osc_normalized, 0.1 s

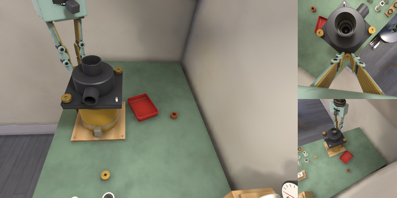R 780 -408 227, -3 -2 -100, -56 83 0, 26. Camera 250 -584 581, 70 -14 -70, -10 -99 9

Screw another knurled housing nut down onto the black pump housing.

[-0.001, -0.001, 0.000, -0.012, -0.014, -0.253, 1.00]
